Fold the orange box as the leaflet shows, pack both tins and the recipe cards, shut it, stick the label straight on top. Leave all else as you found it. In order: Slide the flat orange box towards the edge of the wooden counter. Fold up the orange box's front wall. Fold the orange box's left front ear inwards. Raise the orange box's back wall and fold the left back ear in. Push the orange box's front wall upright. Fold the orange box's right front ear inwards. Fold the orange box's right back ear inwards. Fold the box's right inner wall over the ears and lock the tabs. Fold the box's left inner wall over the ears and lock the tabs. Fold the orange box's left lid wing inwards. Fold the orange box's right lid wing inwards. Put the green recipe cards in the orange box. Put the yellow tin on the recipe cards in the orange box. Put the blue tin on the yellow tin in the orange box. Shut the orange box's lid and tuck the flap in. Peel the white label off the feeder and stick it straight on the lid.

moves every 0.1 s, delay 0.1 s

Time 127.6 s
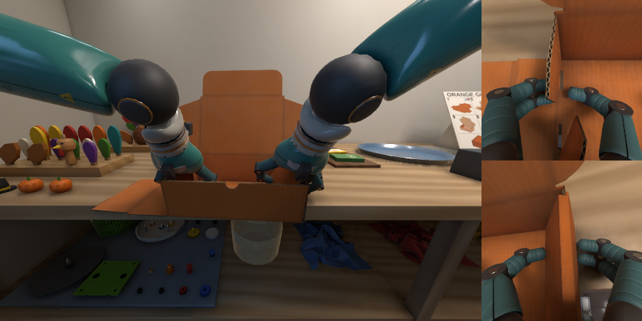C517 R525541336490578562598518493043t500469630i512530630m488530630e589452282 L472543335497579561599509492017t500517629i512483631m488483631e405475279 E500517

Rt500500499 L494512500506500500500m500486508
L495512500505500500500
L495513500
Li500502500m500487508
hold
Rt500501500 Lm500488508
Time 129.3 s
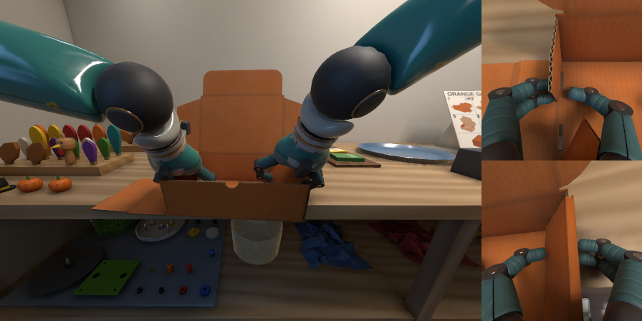C517 R525539335490577563598517494044t500469630i512530630m488531631e589451282 L472542335498576565599509492017t500517630i512484631m488482632e404476278 E500517

R500502501500499500500 Lm500492505
Rt500501499
hold
Lm500493504
Rm500499500 Li500501500
hold
R500504500m500498500 Lm500494504
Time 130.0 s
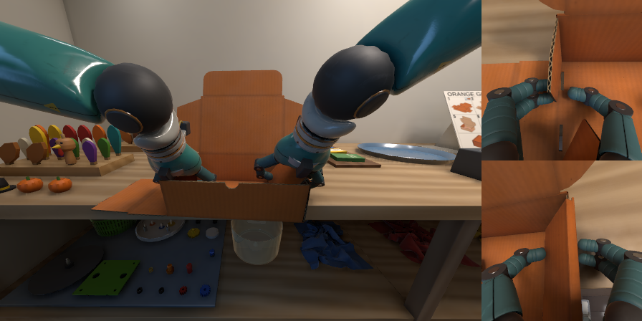C517 R525539335490576564598517495043t500469630i512530630m488530631e590451281 L472542335498576565599509492017t500517630i512484630m488483632e404476278 E500517

R500505500
Lm500494503
hold
Lm500495503
hold
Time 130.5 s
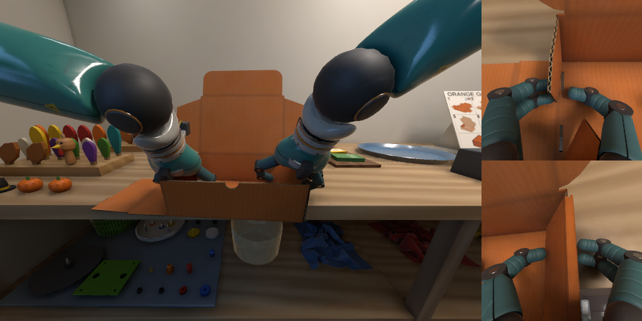C517 R525540335490577564598517495043t500470629i512530630m488529631e590451281 L471542335498576565599509492017t500517630i512484630m488483631e404476278 E500517

L496513500
Rt500500499 L496513501503499501500i500500501
L496512503m500496504
Rm500500499 L497512504504500501500
L497512504505500501500i500501500
Rt500500501 L498512504
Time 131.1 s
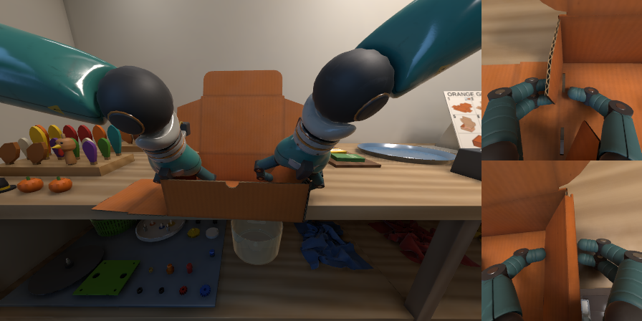C517 R525540335490577563598517495043t500469629i512530630m488530630e590451282 L471543336498575566599510492016t500517630i512484631m488484630e404477278 E500517

L498512504504500500500i500500499
Rm500499500 L498512504
hold
L498512503503499501500
Rt500501500
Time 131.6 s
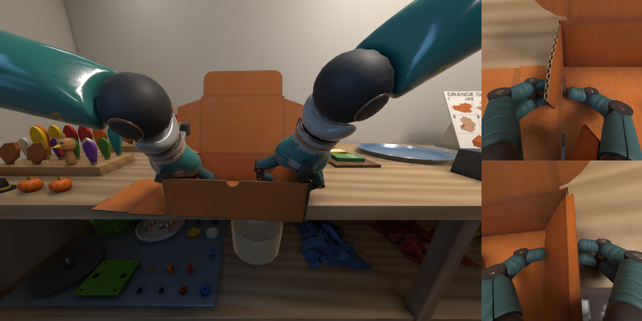C517 R525540335490577563598517495044t500469630i512530630m488530630e590451282 L471543337499573568599509492016t500517630i512484630m488484630e404477278 E500517

hold
Lm500495506
Rm500499501 L499512500
hold
L499510501503499500500
Rm500499500 L499509502504499500500m500495506
L499507503505499500500
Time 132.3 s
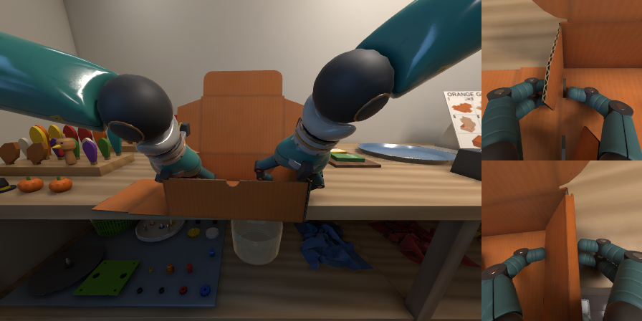C517 R525540335490577563598517495044t500469630i512530630m488530631e590451282 L471542338499572570599510492016t500517630i512484630m488484630e404478278 E500517

L498505504507499500500i500502500m500499504
L498504504507499500500i500505500m500505500
L499504503506499500500i500500501m500507498
Rm500499499 Li500499500m500508498
Rt500501499 L500504500503499501500t500499499i500501499m500503498
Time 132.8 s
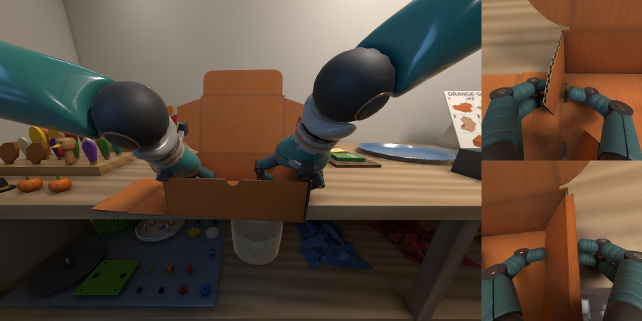C517 R525540335490577563598517495044t500469630i512530630m488530631e590451281 L471542339499567574599509493014t500517630i512486631m488487632e403479277 E500517

Lt500493496i500507497m500505497
Lt500487493i500512495m500508495
Lt500486492i500512494m500510494
Rt500501500 Lt500491495
Lt500491496i500510496m500510496
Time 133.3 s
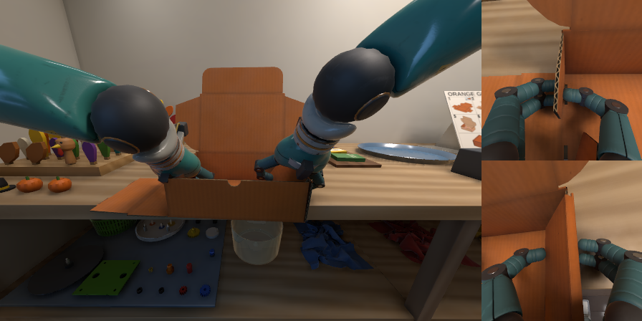C517 R525539335490576564598517495043t500469629i512530630m488530630e590451281 L471542339499566575599509493000t500509625i512492628m488493629e403479277 E500517

Lt500491496i500510495
L499505499500499501500t500490496i500511495
Rt500501501 L499507499498499501500t500489495i500511494m500511495
Rm500498500 L500508498497499501500
L499509498497500502500i500512492
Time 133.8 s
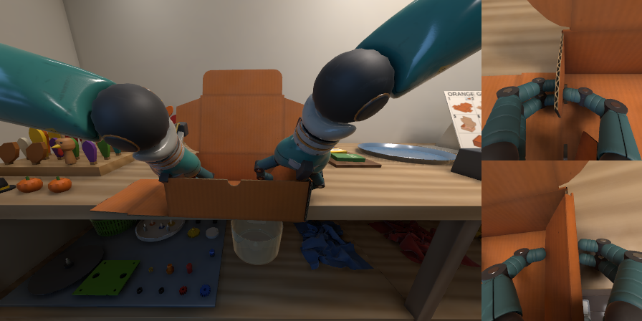C517 R525540335490577563598517495043t500470630i512530630m488530631e590451281 L471542339499568573599509493000t500509627i512493629m488494630e403479277 E500517

L499511497497500502500
Rt500499500 L499512497496499501500
L499513497496499501500t500489493i500511494m500511493
hold
hold
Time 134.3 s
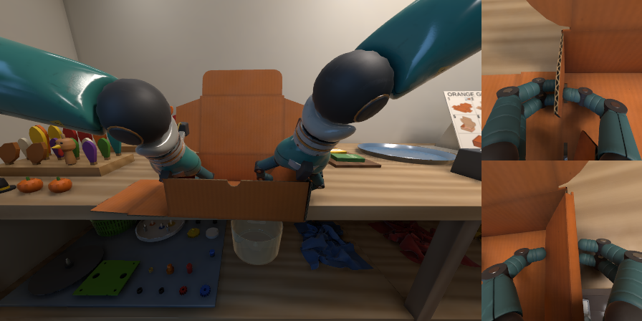C517 R525540335490577563598517495044t500469630i512530630m488530631e590451281 L471542339499571571599509493000t500509627i512493629m488494630e404478277 E500517

L500500501500500500500
Rm500498499
L500501501
Rt500501500
hold
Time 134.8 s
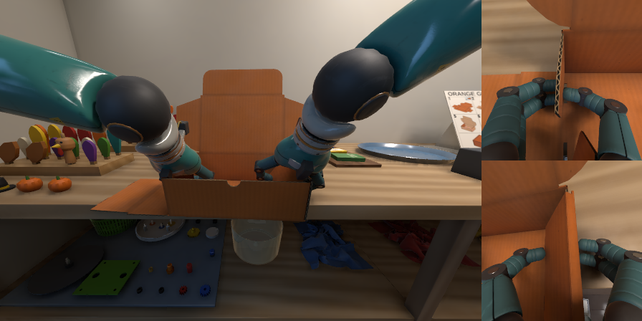C517 R525540335490577563598517495044t500468630i512530630m488530631e590451281 L471542339499571571599508493000t500509627i512493629m488494630e403478277 E500517

L500500500500500500500
hold
Rm500497499
hold
Lt500490493i500509494
Lt500495497i500504498m500505497
Lt500501500i500500501m500499500
Lt500502500i500498500m500498500
Lt500503500i500497500m500497500
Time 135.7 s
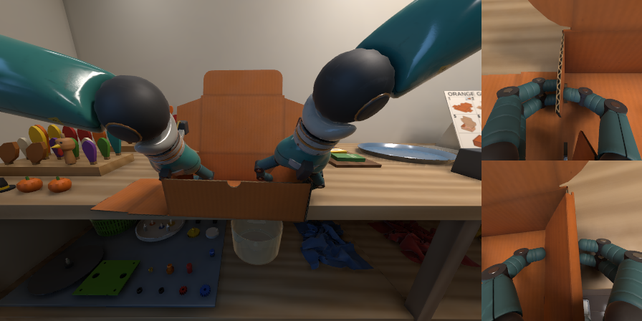C517 R525540335490577563598517495044t500469630i512530630m488530631e590451281 L471542339500571571599508493000t500510628i512492630m488493631e403478277 E500517

Lt500504500i500496500m500496500
Lt500505501i500495500m500494500
Lm500494499
Rm500496499 Lt500503501m500495499
Rt500502500 Lt500502501i500499500
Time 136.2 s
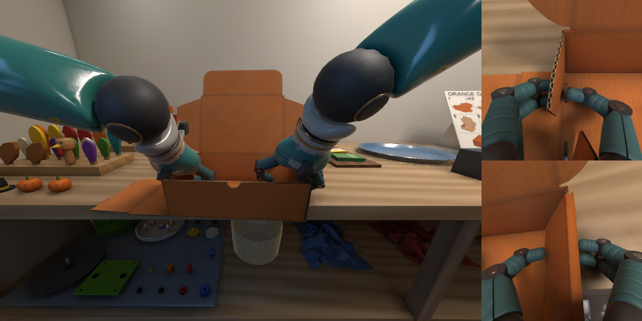C517 R525540335490577563598517495044t500469630i512530630m488530631e590451281 L471542339500571571599508492012t500515628i512486630m488486630e403478277 E500517

Lm500500501
hold
Lm500502500
Rt500501499 L500505499500500501500i500500501
L500510498500499502500
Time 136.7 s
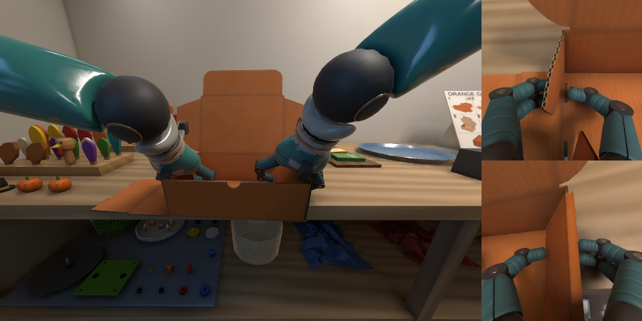C517 R525540335490577563598517495043t500470630i512530630m488530631e590451281 L471542339499571571599508492015t500517629i512486630m488485631e403478277 E500517

Rt500500499 L500508499501499501500
L500504501503500500500i500502500
L501500504506500500500i500506499m500504501
R499500500 L502497506508499500500m500499501
L502496505507499500500t500499500i500501499m500500501
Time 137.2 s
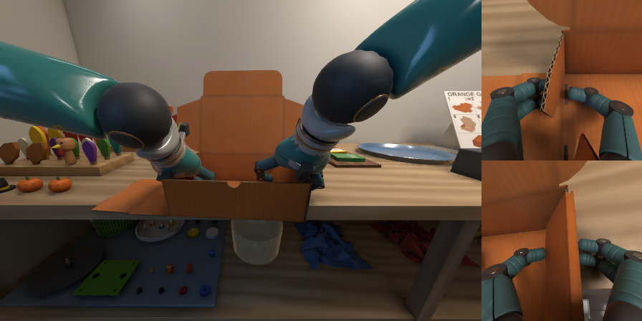C517 R525540335490577563598517495043t500469629i512530630m488530631e590451281 L471542340499567574599509493013t500517629i512488631m488486630e404480277 E500517

L501497503t500493497i500504498m500504498
L501498502t500488493i500508494m500509495
L501499501502500501500t500486491i500511493m500512493
Rt500500501 L501500501t500491494m500508495
Lt500492497i500510496m500506498
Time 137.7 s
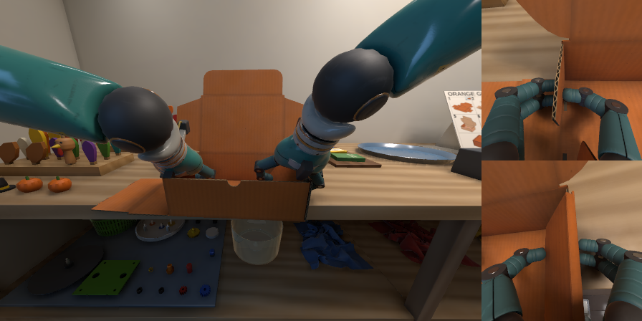C517 R525540335490577563598517495043t500469629i512530630m488530631e590451281 L471540342498563578599510494000t500509625i512492628m488492627e404480277 E500517

Lt500491496i500511495m500507497
hold
L499502500499499500500t500489494i500513493m500509496
L499504499498500500500
Rm500496499 L500506498497500501500m500510496
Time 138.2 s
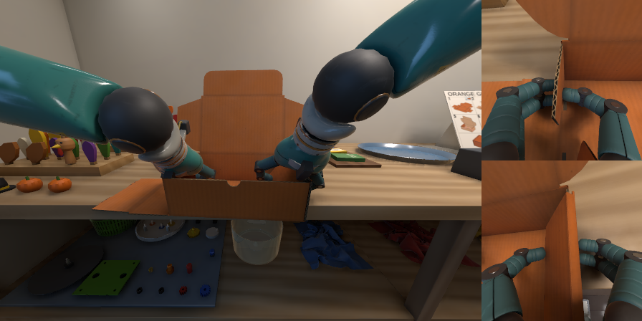C517 R525540335490577563598517495044t500469630i512530630m488530631e590451281 L471541342499564577599509494000t500508626i512492630m488492629e404480277 E500517

L500508498496500502500
L500509498496500501500
L499510498496500501500
L499509498496500501500
L500508499m500510493
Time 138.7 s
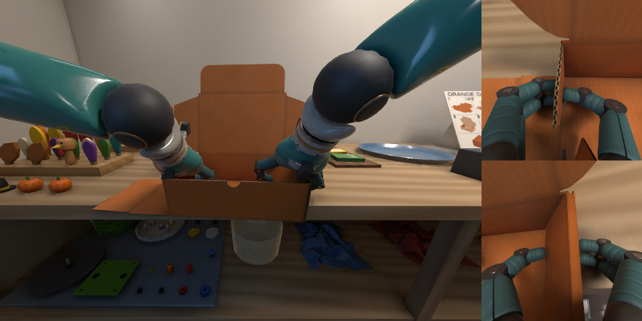C517 R525540335490577563598517495044t500469630i512530630m488530631e590451281 L471542341499568573599509493000t500508627i512492629m488493630e404479277 E500517

Rt500501499
hold
hold
R500501501 Lt500487491i500513494m500511492
R500503502 Lt500486490i500514493m500512491
R500505503501501500500 Lm500513491
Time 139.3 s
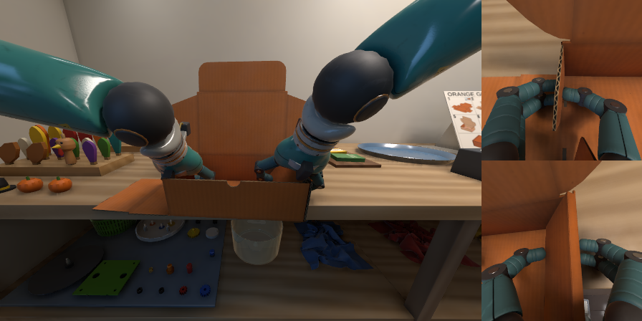C517 R525540335490577563598517495043t500469630i512530630m488530630e590452282 L471542341499569572599509493000t500508627i512492629m488493630e404479278 E500517

R500507503t500501500i500496500m500498499
R500509504i500495500m500499500
R501511505501500500500i500499500m500500501 Lt500485490
R501511505502500500500t500508497i500495498m500494499
Rt500515494i500489496m500487496
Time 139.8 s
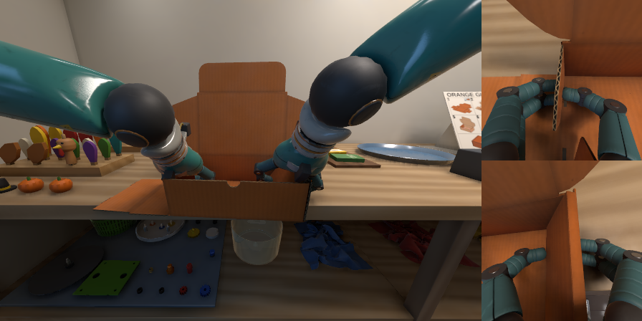C517 R525541336491577563598516494042t500471629i512529630m488531630e589453282 L471542341499569572599509493000t500508627i512492629m488493630e404480278 E500517

R502510505502500500500t500520490i500484493m500482493
R503510504502499499500t500514493
R503510504502498499500t500509497i500484494m500483494
R503509504503498500500t500505500i500484494m500483493
R503509504503498500500t500504500i500484494m500483493
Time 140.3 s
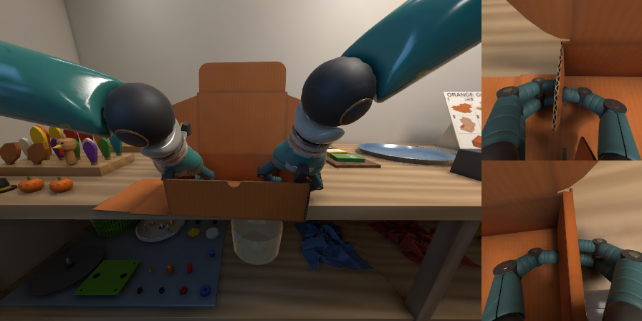C517 R526542336497578562599511492019t500489622i512524629m488525630e586452283 L471542341499569572599509493000t500508627i512492629m488493630e404480278 E500517

R503509504503497500500t500505499i500484493m500482493
R503508504503496500500t500505499i500483494m500482493
R503508504503496500500t500505499m500482493 Li500514494m500513490
R503508504504496501500t500505498i500483493m500482492
R503508503504496501500t500506498i500483492m500482492
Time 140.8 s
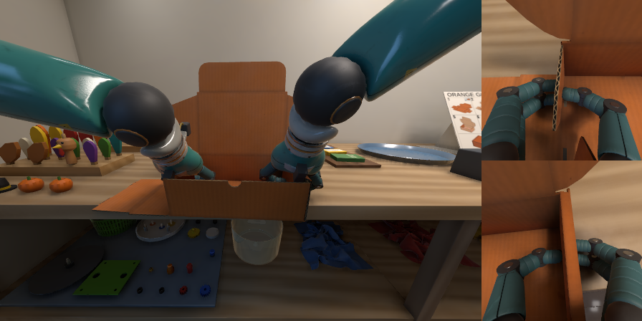C517 R527542336502578562599504491011t500493623i512520630m488521630e584451284 L471542341499569572599509493000t500508627i512492629m488493630e404479278 E500517

R503508503503496501500i500483492
R504508504503496501500
R504508504503496500500
R505508503503496500500
R505508503503497500500
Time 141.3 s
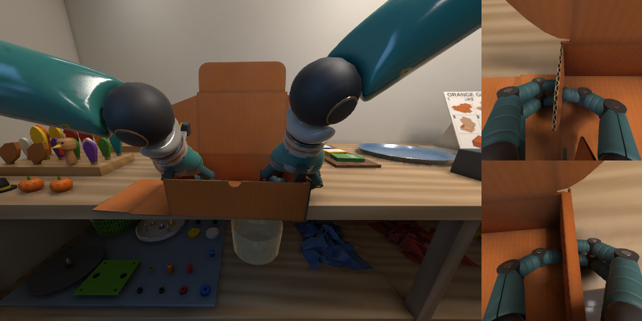C517 R528542336505578562600500492009t500493623i512518630m488519630e582450284 L471542341499569572599509493000t500508627i512492629m488493630e404479278 E500517

R505508504503497500500
R505508503m500485492
hold
Lt500485489i500513495m500514489
Rt500505497
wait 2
L501501502500500500500
hold
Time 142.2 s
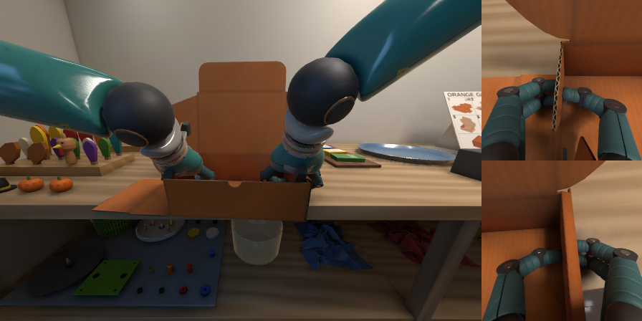C517 R528542336507578562600498492007t500493623i512517630m488518630e582450284 L471542341499569572599509493000t500508627i512492630m488493630e404479278 E500517

R504508503
hold
L501501501500500500500
hold
hold
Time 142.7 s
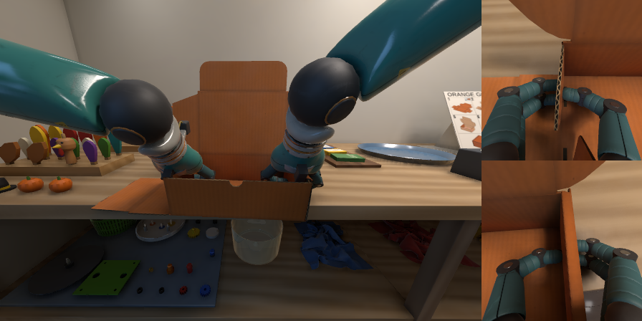C517 R529542336506578562600498492007t500493623i512517630m488517630e582450284 L471541340500569573599507493000t500508627i512493630m488493630e404479277 E500517

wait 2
R503508503503497501500t500502500i500488494m500489494 Lt500492495i500507498m500508495
R503508502t500499502i500491496m500491496 Lt500500499i500501500m500501500
Rt500498502i500493496m500493496 Lt500502500i500499500m500499500
R502509502503497501500t500497502i500494497m500494497 Lt500503500i500497500m500497500
Rt500497502i500495498m500496498 L500506502499500502500t500504500i500496500m500496500
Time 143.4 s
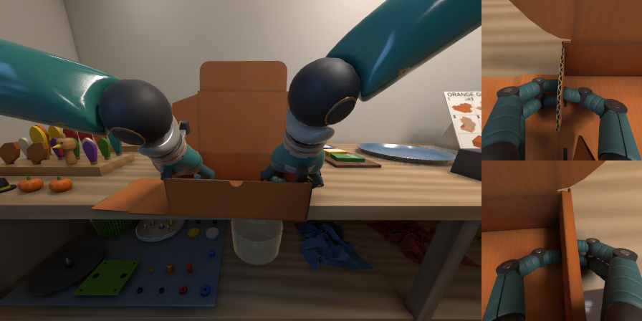C517 R529542336507578562600497492008t500492625i512517630m488517630e581450284 L471542340500569573599508493000t500509627i512492630m488492630e404479277 E500517

R502509501503497501500t500497502i500496498 L500509502t500507501i500493500m500492500
Rt500500501i500493498m500493498 L500507501t500505501i500493500m500492501
Ri500494499m500494498 L500506500499499501500t500504502i500495500m500491503
R502510501 L499507500i500498500m500491504
Rt500500501i500495498 L498507501500500501500
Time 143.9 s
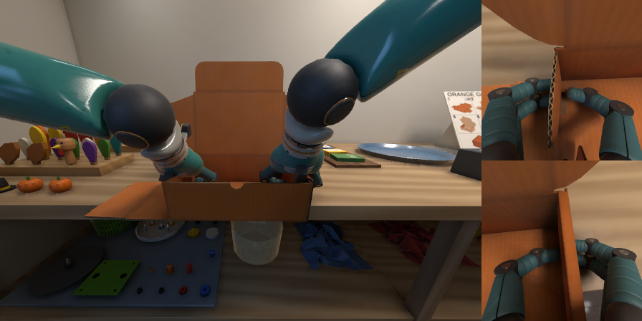C517 R528542336507578562600497493009t500490626i512516630m488516631e581450284 L472543340498570572599509493014t500516629i512484630m488487627e405480278 E500517

Lm500492505
Lm500492506
R500501502500500500500 L500501502500500500500m500491506
Lm500491507
Lm500491507
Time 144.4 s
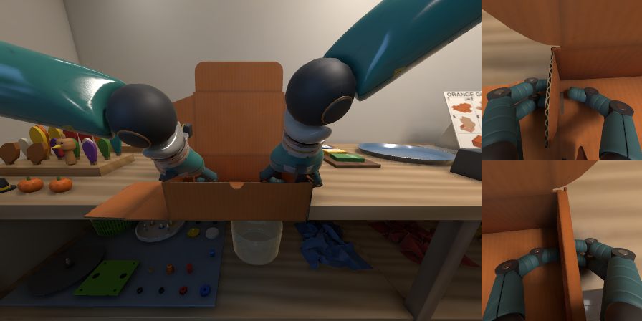C517 R528542336508580559600496492009t500489627i512515630m488516631e580450284 L472542340499570572599510492017t500517629i512483631m488484629e405479278 E500517

Rt500501499i500495498m500495498 Li500501500
Li500502500m500494505
hold
Li500503499m500496504
R501504500503498502500 L498505500
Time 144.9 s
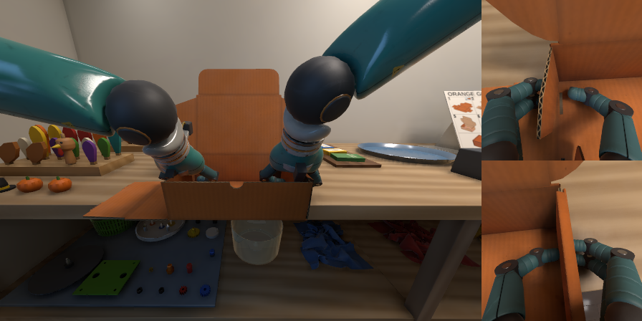C517 R528542336508579561600496493009t500489627i512515630m488516631e581450284 L472542341499569572599510492018t500517629i512483631m488482632e405479278 E500517

R502507500505497503500t500501500 L496506499i500503499m500497503
R503509500i500495498 L496507499
R503510500503498502500 Li500503499m500496503
R503510499503498501500
L499507500i500502499
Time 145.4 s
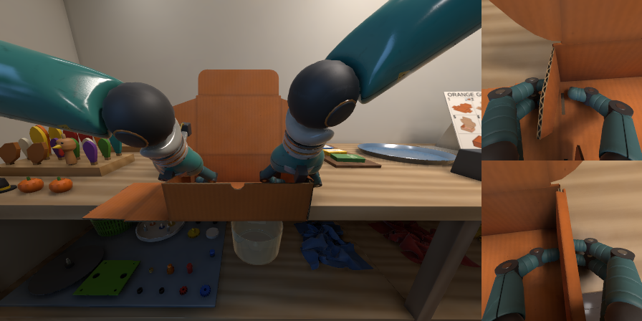C517 R528542336506578563600498493009t500489627i512515631m488516631e581451284 L471542340499569572599510492016t500517629i512484631m488484631e404480278 E500517

R502510500 L499508500m500495503
R502511500 L499509500
hold
R502512500 L499509500i500501499
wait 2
R503512500
R503514500i500495498 Lm500495505
R502516500m500495498
R502517500
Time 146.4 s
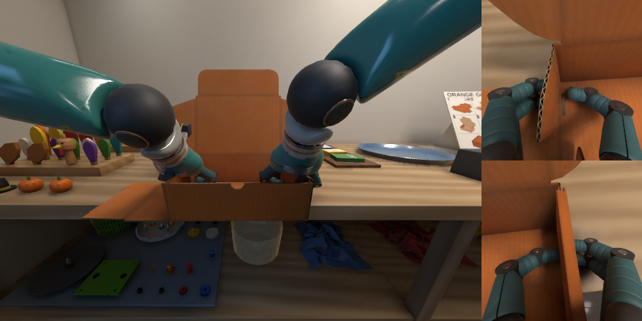C517 R528542337506578562600497493009t500490627i512515631m488516631e581451284 L471543341499569572599510492016t500517629i512484630m488484630e404480278 E500517

R503517500 L499509500i500501500
R503517500t500499500i500495498
hold
Lm500495506
R503516500
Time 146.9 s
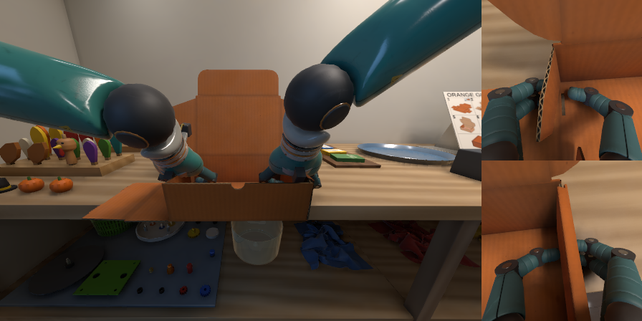C517 R528543337508578562600496493010t500489627i512516630m488517630e580452285 L471543341499569572599510492016t500517629i512484630m488484630e404480278 E500517

hold
Li500501500
R503515500i500495499m500495499
R503513500503496502500t500498501i500497499m500496500
R503510500503494502500t500496502i500499500m500498501
R502506500504493502500t500495502i500499500m500499501 Li500501500
R502502500504493501500t500496501i500499499
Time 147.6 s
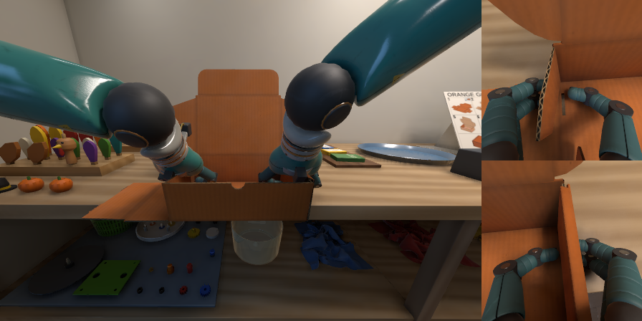C517 R528543336506578563600495496015t500486629i512518631m488518631e581451285 L471542340499569572599510492016t500517629i512484631m488484630e404480278 E500517

R503499500503493502500 Li500501500
R503497501503494503500t500499500i500496499m500497499 Li500500499
R504497501503496505500m500496498 Li500500499m500494506
R504498501502497506500t500505498i500494497m500493497 Li500499500
Rt500513493i500489494m500488494 Lm500493506
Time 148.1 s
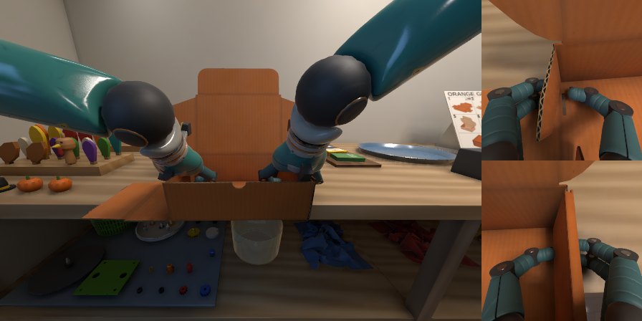C517 R528541336501576564600498502019t500482630i512518632m488518632e585450283 L471542340499569572599510492016t500517629i512484630m488485630e404479278 E500517

R503502501501498503500t500519488i500485491m500484491 Lm500493506
Rt500516489i500485491m500484490
Rt500511494i500484491m500483490
Rt500509496m500483490 Lm500493506
Ri500484491
hold
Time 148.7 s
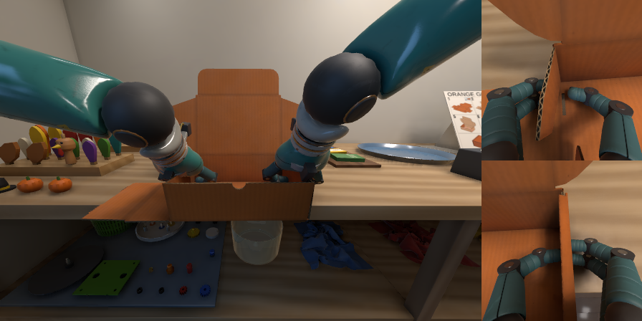C517 R528540336499577564600499502005t500493625i512515630m488515631e586450283 L471542340499569572599510492016t500517629i512484630m488484631e404480278 E500517

Rm500483489 Lm500492506
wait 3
R500505501
R501507501
R501510501
R501513501 Li500501500
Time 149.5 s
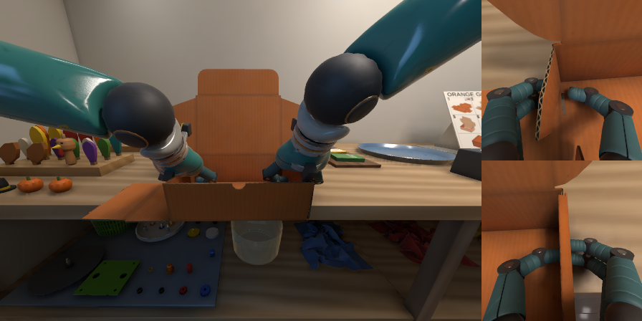C517 R528540336499577564600500502004t500493626i512514630m488514631e586450283 L472542340499569572599510492016t500517629i512483631m488484631e404480278 E500517

R501516501501498500500t500511493i500485492m500484491
R501518501
hold
R501518501 Lm500492505
hold
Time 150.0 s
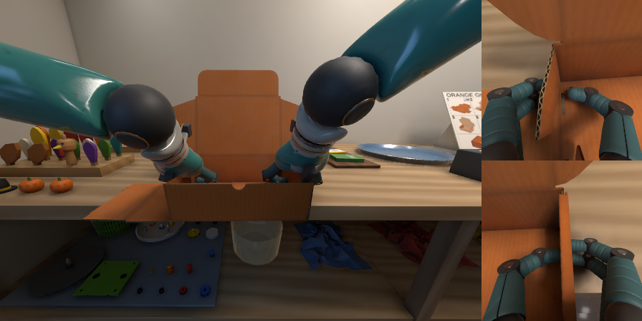C517 R528541337499577564600499503005t500493625i512515630m488515631e586451283 L472543341499569573599510492016t500517629i512484631m488484631e404480278 E500517

hold
Rt500508495i500488493m500486492
Rt500505497i500490495m500489494
Rt500502500i500493497m500491496
Rt500501500i500494497m500493496 Li500502499
Rt500500501i500495498m500494497
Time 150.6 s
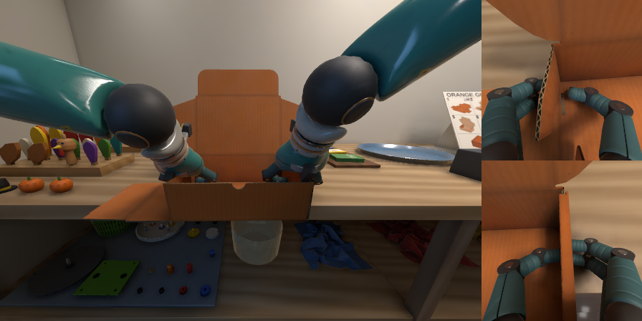C517 R528541337499577564600499503005t500493625i512515630m488515631e586450283 L472542341499569572599510492016t500517629i512484631m488484631e404480278 E500517

R501518501t500499501
Ri500496499m500495498 Lm500493505
Rt500499501
Rt500499501
Ri500496499
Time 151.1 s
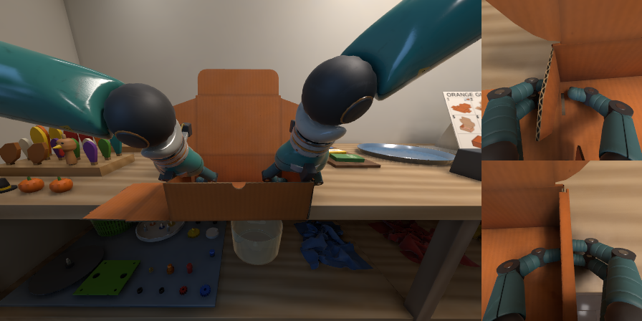C517 R528541336499578562600499503007t500492627i512516630m488515630e586450283 L472542341499569572599510492016t500517629i512484630m488484630e404480278 E500517

Rt500499501
Rm500495498
Li500502500
hold
hold
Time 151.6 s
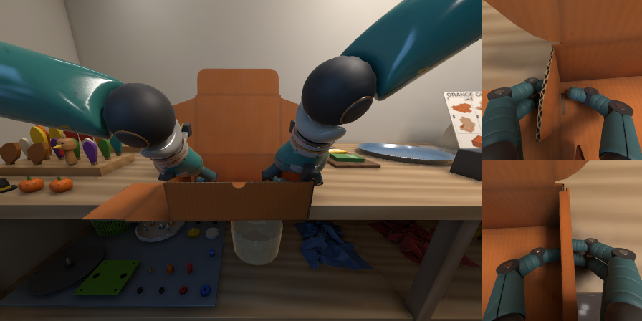C517 R528542336499578562600499503008t500491628i512516630m488515630e586450283 L472542340499569573599510492016t500517629i512484631m488484630e404480278 E500517

R502515502
hold
Rt500503498i500494498m500493497
R503514501t500505497i500492497m500491497
Rm500491496
R504514501m500491496 Lm500494506
